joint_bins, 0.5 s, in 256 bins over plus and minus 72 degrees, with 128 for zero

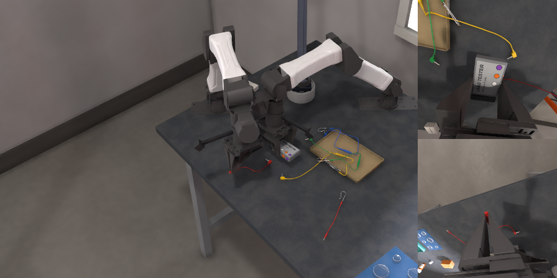R joints 16 22 76 72 90 -105, 478 -228 132, 15 4 -99, -85 -51 -15, 6. L joints 59 48 51 81 91 -76, 334 -70 62, 1 0 -100, 71 -70 1, 51. Camera 1558 -123 1343, -70 -11 -70, -6 99 -9

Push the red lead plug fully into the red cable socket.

126 139 105 132 128 128 0 128 134 122 128 128 128 139
